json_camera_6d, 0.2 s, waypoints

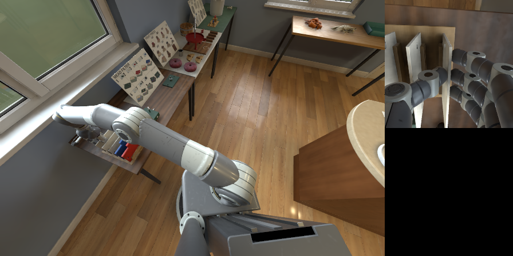R -590 73 822, -11 47 87, -92 -38 8, 1, tips 0 -14 176, 30 10 179, 0 11 179, -30 11 179. Base. Camera 1605, 0 -51 -86
{"arm": {"position": [-0.590, 0.073, 0.822], "rotation": [-0.369, 0.797, -0.477, -0.922, -0.377, 0.083], "gripper": 0.001, "thumb": [0.000, -0.014, 0.176], "index": [0.030, 0.010, 0.179], "middle": [0.000, 0.011, 0.179], "ring": [-0.030, 0.011, 0.179]}, "base": [0.000, 0.000, 0.000]}

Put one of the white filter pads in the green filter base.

{"arm": {"position": [-0.590, 0.068, 0.815], "rotation": [-0.369, 0.797, -0.477, -0.922, -0.377, 0.083], "gripper": 0.000, "thumb": [0.000, 0.000, 0.169], "index": [0.030, 0.004, 0.175], "middle": [0.000, 0.004, 0.175], "ring": [-0.030, 0.004, 0.175]}, "base": [0.000, 0.000, 0.000]}
